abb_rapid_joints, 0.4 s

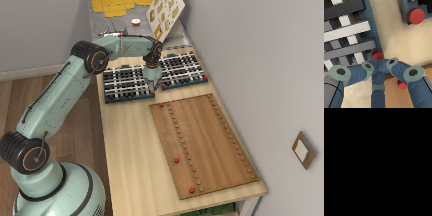R joints 95 60 58 8 62 84, -73 -664 57, 0 0 -100, -100 5 0, 0, tips 0 -5 146, 5 3 146, -5 3 146. Torso joints 291. Base. Camera -702 254 1073, 37 -59 -72, -85 -53 0
MoveAbsJ [94.9,60.0,58.3,8.0,62.4,84.1], vmax, fine, tool0;
g_MoveTo 0.0;
Set_thumb [0.0,-5.2,145.5];
Set_index [4.8,3.2,145.9];
Set_middle [-5.0,3.1,146.0];
Set_torso [291.2];
Set_base [0.0,0.0,0.0];

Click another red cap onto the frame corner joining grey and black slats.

MoveAbsJ [99.6,52.8,70.9,8.3,57.5,83.0], vmax, fine, tool0;
g_MoveTo 27.5;
Set_thumb [0.0,-23.0,146.5];
Set_index [19.5,11.9,146.8];
Set_middle [-19.6,11.8,146.9];
Set_base [0.1,-0.1,0.0];
